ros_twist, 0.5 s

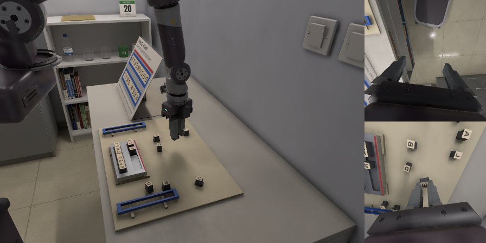R 162 -547 905, -1 0 -100, 61 -79 0, 17. L 350 -16 1031, 0 0 -100, 0 100 0, 94. Base. Camera -559 -495 1381, 86 -8 -51, -9 -100 2

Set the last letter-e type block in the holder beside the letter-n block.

right_twist: {linear: {x: -0.077, y: 0.202, z: 0.002}, angular: {x: 0.00, y: 0.00, z: -0.66}}
right_gripper: {position: 0.012}
left_twist: {linear: {x: 0.000, y: 0.000, z: 0.000}, angular: {x: 0.00, y: 0.00, z: 0.00}}
left_gripper: {position: 0.094}
cmd_vel: {linear: {x: 0.000, y: 0.000}, angular: {z: 0.000}}
